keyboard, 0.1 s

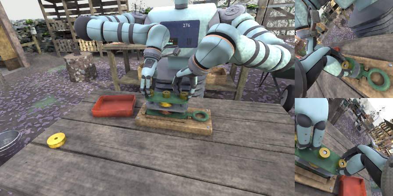R -5 255 484, 0 100 -1, -47 -1 -88, 24, tips 12 21 104, 18 57 105, 3 58 105. L 110 256 451, 0 100 0, 64 0 -77, 24, tips 13 -22 104, 17 -58 105, 4 -58 105. Base. Camera 377, -3 50 86, 100 7 0

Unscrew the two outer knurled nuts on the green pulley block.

R> d1 q9 x18 thumb 1 8 -3 index 0 -5 -2 middle 0 -3 -1 L> q9 x12 thumb 1 -10 -3 index 0 7 -2 middle 0 3 -2
